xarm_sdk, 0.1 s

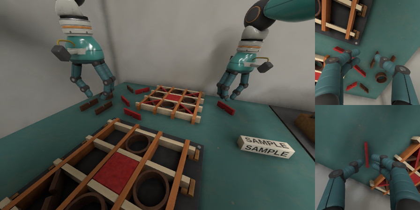R 611 -183 881, -2 4 -100, -42 91 5, 18, tips 0 -18 146, 12 17 146, -12 17 146. L 471 248 922, 1 1 -100, -6 100 1, 33, tips 0 25 145, 12 -25 147, -12 -25 147. Base. Head 10 30. Camera 197 15 1059, 85 15 -50, 17 -99 0
right.set_servo_cartesian([611.0, -183.0, 881.2, 177.4, 0.1, -155.1])
right.set_gripper_position(120)
right.move_thumb(0.0, -18.0, 145.6)
right.move_index(11.5, 16.8, 146.2)
right.move_middle(-11.5, 16.9, 146.2)
left.set_servo_cartesian([471.1, 248.0, 921.9, 179.6, 0.5, -176.6])
left.set_gripper_position(224)
left.move_thumb(0.0, 25.4, 145.4)
left.move_index(11.5, -24.8, 146.6)
left.move_middle(-11.5, -25.0, 146.7)
base.move(0.0, 0.0, 0.0)
head.move(9.8, 30.1)

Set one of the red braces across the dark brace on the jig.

right.set_servo_cartesian([611.0, -182.9, 878.6, 177.4, 0.0, -155.1])
right.set_gripper_position(122)
right.move_thumb(0.0, -18.3, 145.7)
right.move_index(11.5, 16.9, 146.2)
right.move_middle(-11.5, 17.0, 146.1)
left.set_servo_cartesian([471.1, 248.1, 921.7, 179.6, 0.5, -176.6])
left.set_gripper_position(225)
left.move_thumb(0.0, 25.8, 145.4)
left.move_index(11.5, -25.3, 147.1)
left.move_middle(-11.5, -25.0, 146.5)
base.move(-0.3, -0.1, 0.0)
